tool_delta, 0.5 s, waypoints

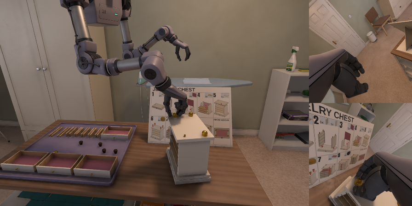R 79 300 681, -1 100 -2, 93 2 38, 25, tips 15 27 124, 22 67 126, 5 67 125, -11 40 66, -27 37 59. L 197 138 1252, 12 99 3, -92 10 38, 25, tips 15 -27 124, 22 -67 125, 5 -66 125, -13 -67 122, -32 -68 110. Base. Camera 1329, -1 35 94, 100 2 0

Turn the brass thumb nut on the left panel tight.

R498499499498500371500t500500500i500500500m500501500r500500499l500500500 L500500500500500500501t500500500i500500501m500500500r500500500l500500500 B500500500
